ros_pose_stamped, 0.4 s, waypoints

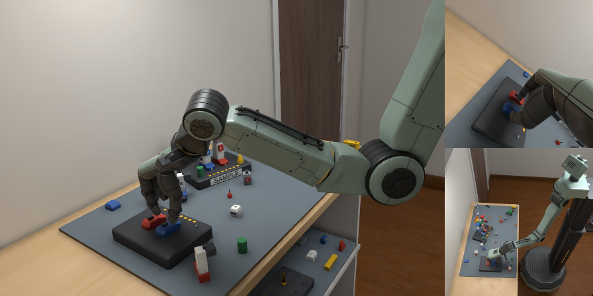R 568 304 86, 4 0 -100, 100 -2 4, 16, tips 19 31 148, 20 81 150, 8 52 89, -13 48 79. Base. Camera 34 723 476, 60 -71 -36, -78 -62 -8
pose: {position: {x: 0.5683, y: 0.3039, z: 0.0860}, orientation: {x: 0.715, y: 0.699, z: 0.017, w: 0.014}}
gripper: {position: 0.0162}
thumb: {thumb_x: 0.0194, thumb_y: 0.0312, thumb_z: 0.1483}
index: {index_x: 0.0200, index_y: 0.0812, index_z: 0.1500}
middle: {middle_x: 0.0081, middle_y: 0.0518, middle_z: 0.0888}
ring: {ring_x: -0.0133, ring_y: 0.0484, ring_z: 0.0792}
base: {forward: 0.0000, left: 0.0000, turn_left: 0.000}

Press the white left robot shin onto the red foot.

pose: {position: {x: 0.5789, y: 0.2972, z: 0.0956}, orientation: {x: 0.747, y: 0.665, z: 0.021, w: 0.011}}
gripper: {position: 0.0316}
thumb: {thumb_x: 0.0193, thumb_y: 0.0198, thumb_z: 0.1483}
index: {index_x: 0.0189, index_y: 0.0922, index_z: 0.1500}
middle: {middle_x: 0.0075, middle_y: 0.0522, middle_z: 0.0891}
ring: {ring_x: -0.0134, ring_y: 0.0490, ring_z: 0.0792}
